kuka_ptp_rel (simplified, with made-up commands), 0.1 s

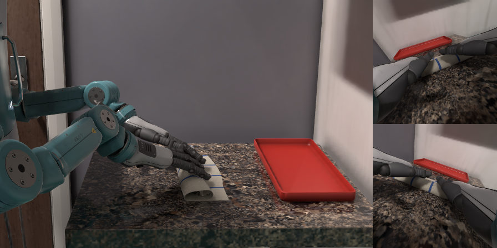R joints 32 7 -71 92 -5 -58 85, 411 124 70, 5 48 -88, 99 6 8, 29, tips 55 104 74, 26 143 97, 4 153 101. L joints -9 19 -6 117 27 -52 25, 411 186 71, 12 -46 -88, -99 -10 -9, 29, tips 56 -104 75, 27 -143 97, 4 -153 103. Torso joints 386. Base. Camera 435 -1015 518, 3 96 -27, 100 -3 1

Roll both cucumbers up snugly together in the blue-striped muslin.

R: PTP_REL {A1 -1.95, A2 0.29, A3 0.01, A4 -0.48, A5 -5.91, A6 3.05, A7 2.36}
R: GRIP(29.4)
L: PTP_REL {A1 -1.60, A2 0.11, A3 -0.21, A4 -0.82, A5 0.83, A6 5.62, A7 -1.86}
L: GRIP(29.6)
